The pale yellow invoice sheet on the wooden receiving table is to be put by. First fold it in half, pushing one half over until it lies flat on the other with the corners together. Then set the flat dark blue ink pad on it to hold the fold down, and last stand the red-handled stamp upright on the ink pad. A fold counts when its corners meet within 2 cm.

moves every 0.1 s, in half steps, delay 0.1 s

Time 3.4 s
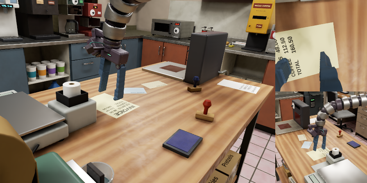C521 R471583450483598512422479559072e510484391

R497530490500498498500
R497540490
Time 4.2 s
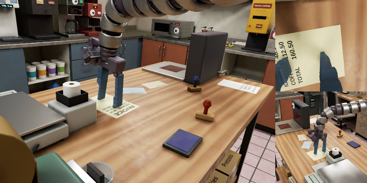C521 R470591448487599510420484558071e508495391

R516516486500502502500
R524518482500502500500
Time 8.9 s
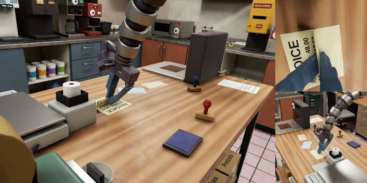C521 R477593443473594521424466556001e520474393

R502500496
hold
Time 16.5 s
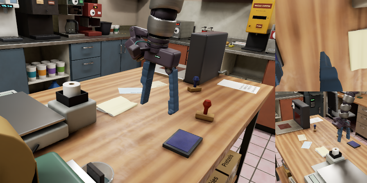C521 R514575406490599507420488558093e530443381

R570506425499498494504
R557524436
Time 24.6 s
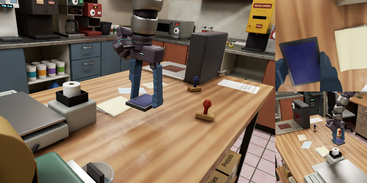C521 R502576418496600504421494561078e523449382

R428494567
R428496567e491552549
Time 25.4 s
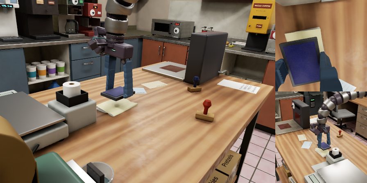C521 R479580442494600504421492561078e518472398

R502496498
hold
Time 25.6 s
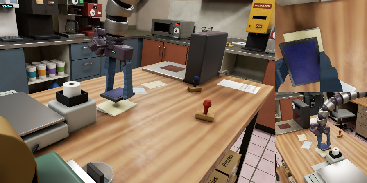C521 R479580442493600505421491560078e518473398

hold
hold
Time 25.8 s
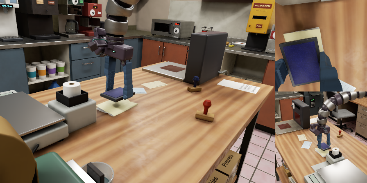C521 R479580442493600505421492560078e518473398

R500508498
R500522498
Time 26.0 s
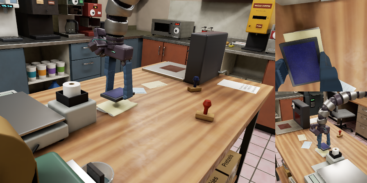C521 R479580442493600505421491560078e518473398

R500534498
R500534498
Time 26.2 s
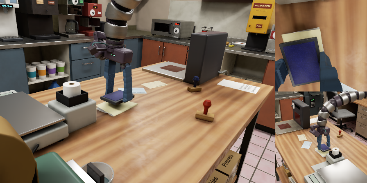C521 R479584442494600505421492561078e518476399

R500532498
R500524498
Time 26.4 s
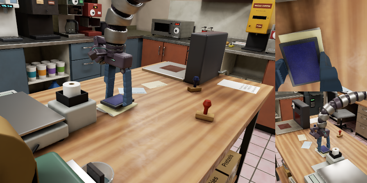C521 R479589442494600505421492561078e517480399

R500516496
R500508498500498500510
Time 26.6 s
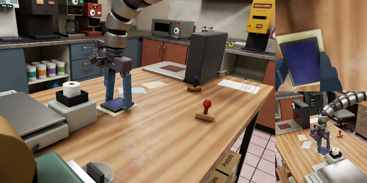C521 R479592442493600505421492561078e517483399

R500500498500498500505
hold
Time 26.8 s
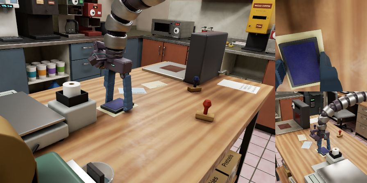C521 R479593442494600504420492560087e517484399

hold
R500494498500500500510
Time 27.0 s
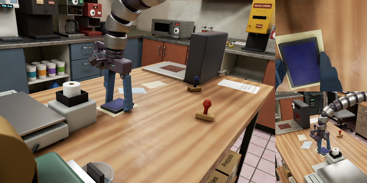C521 R479593442493600505420492560084e517484399

R498494500
R496492502
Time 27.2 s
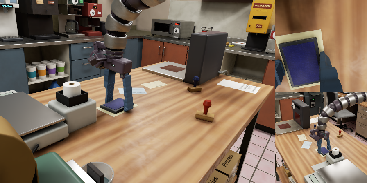C521 R479592442494600505420492560092e517484399

hold
R500496498
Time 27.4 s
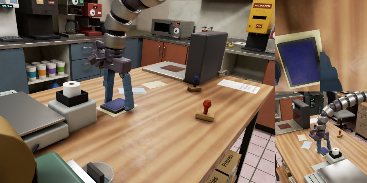C521 R478592443493600505420492560093e517485399

hold
hold
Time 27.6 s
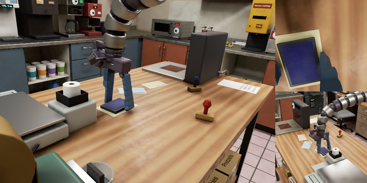C521 R478592443494600505420492560094e517485399

hold
hold
R500478496
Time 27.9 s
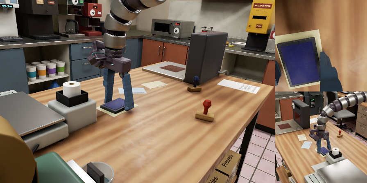C521 R478592443494600505420492560094e517485399

R504456496
R525434495
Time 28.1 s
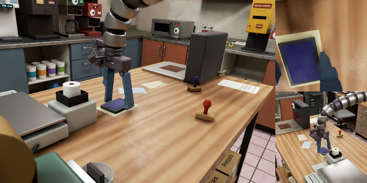C521 R478589443493600505420492560093e517484399

R545424489
R566422485498500498500
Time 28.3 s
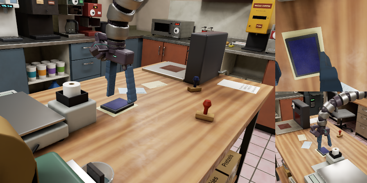C521 R481582442493600505420491560093e518475399

R581430481496502498493
R591448480496500498500
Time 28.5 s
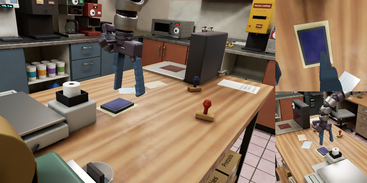C521 R489574441493600505420491560093e522464398

R601466477496500496486
R603478477496500496500
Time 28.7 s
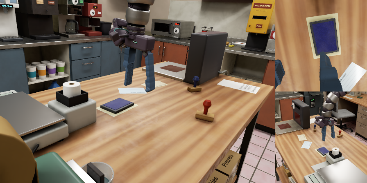C521 R499569439493600505420492560083e527454396

R609488476494500495493
R605490479496500496500
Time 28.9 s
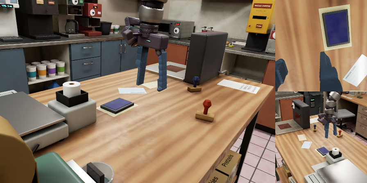C521 R511568436494600504420493560076e533449396

R607494475497500494493
R609490476497500494500
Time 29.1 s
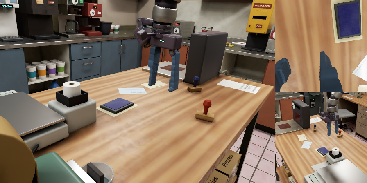C521 R523568434495600503420494560069e540445396

R605490477496500496494
R609492476496500496500
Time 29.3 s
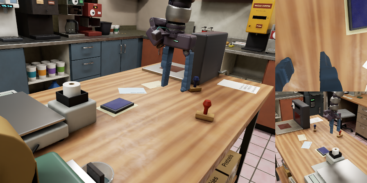C521 R534567432496600503420495560062e548442395

R607492477499500494494
R603498479497500494500
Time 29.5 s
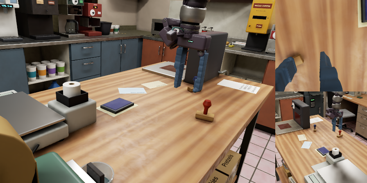C521 R546566429497600502420496560056e556439395

R593508480
R566516485
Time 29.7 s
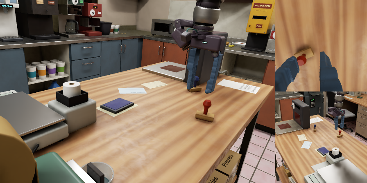C521 R556566427498600501420498560053e564438395

R539522488
R519514494
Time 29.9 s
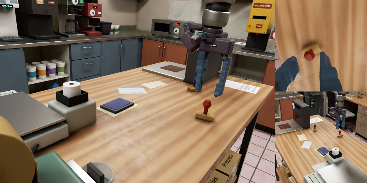C521 R563569426498600501420498560053e569438396

hold
hold
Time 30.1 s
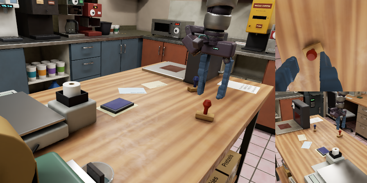C521 R564570426499600500420499560053e571440397

hold
R500514496500500498500
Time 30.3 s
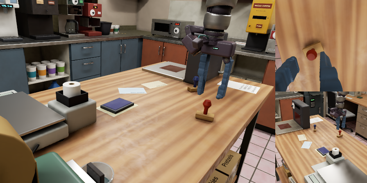C521 R564570426499600500420499560053e570440397

R499530494498500496497
R499544494
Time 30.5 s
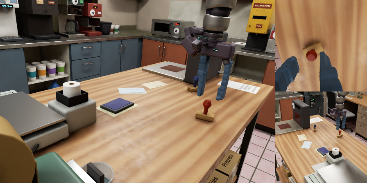C521 R564573425500600500420500560053e570441397

R500546496502500500496
R502540496
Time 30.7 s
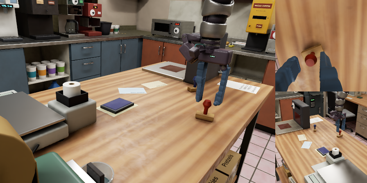C521 R564578425501600499420501560048e568446399

R503528494502500500489
R505514492
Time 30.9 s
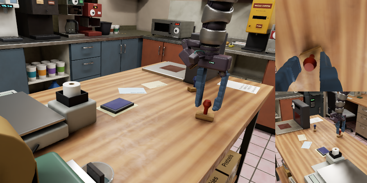C521 R564583425501600500420501560045e568450400

R509502491500500500489
R509496491
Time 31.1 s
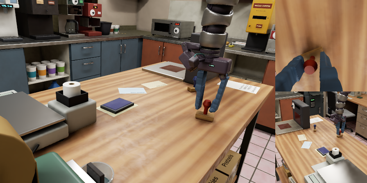C521 R564584425501600500420501560034e568451401

R507496493
hold
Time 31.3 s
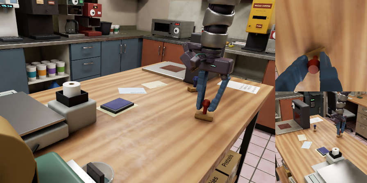C521 R565584424501600500420501560027e568451401

hold
R502498498500500500488
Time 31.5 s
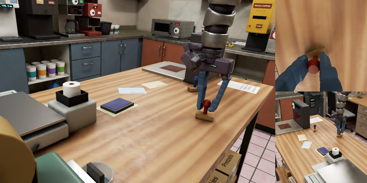C521 R565584424501600500420501560027e569451400

hold
hold
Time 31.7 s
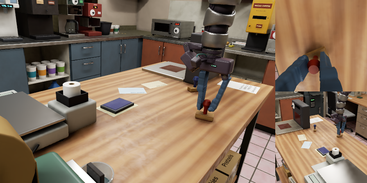C521 R565584424501600500420501560025e569451400

hold
R500498498
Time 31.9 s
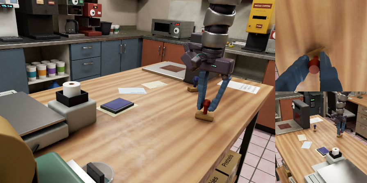C521 R565584424501600499420501560024e569451400

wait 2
R496482500
R490462501
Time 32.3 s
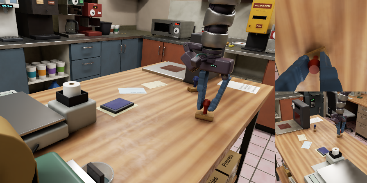C521 R565584424501600500420501560024e569451400

R476442501
R459434506
